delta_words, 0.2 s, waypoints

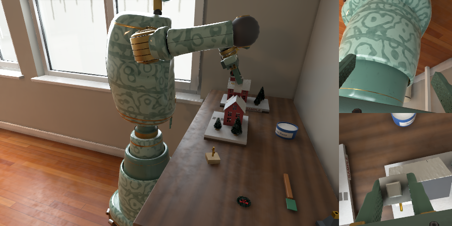R 323 269 961, 46 87 -16, -33 0 -94, 33. L -46 696 1309, -6 82 -57, 100 1 -9, 110. Base. Camera 1323, 1 41 91, 100 -1 0

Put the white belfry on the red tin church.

R down 5 near 1 close 6 L right 0 B500500500
